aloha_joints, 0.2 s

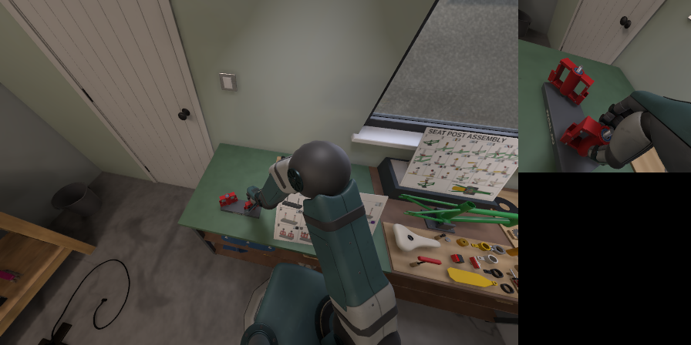R joints -51 40 123 -21 4, 364 405 100, -2 4 -100, 67 74 2, 23, tips 15 26 125, 24 64 126, 6 65 125. Torso joints 713. Base. Head 25 52. Camera 8 205 858, 56 26 -79, 42 -91 0
[-0.892, 0.696, 2.141, -0.358, 0.075, 0.24, 0.015, 0.026, 0.125, 0.024, 0.064, 0.126, 0.006, 0.065, 0.125, 0.713, 0.000, 0.000, 0.000, 0.436, 0.908]

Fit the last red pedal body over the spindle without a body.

[-0.893, 0.696, 2.141, -0.359, 0.076, 0.42, 0.016, 0.018, 0.125, 0.024, 0.076, 0.126, 0.006, 0.075, 0.125, 0.713, 0.000, 0.000, 0.000, 0.435, 0.908]
